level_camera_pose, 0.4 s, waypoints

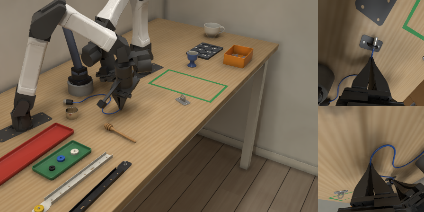R -123 737 1243, 1 92 40, -92 -15 37, 2. L -136 726 1416, 24 97 0, 90 -22 -37, 2. Camera 756, 1 51 86, 100 -2 0
R469684561501592540408485537002 L466681604524597500590478463002

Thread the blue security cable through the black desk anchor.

R471685566499591541407484532000 L468682609524597500591478465000
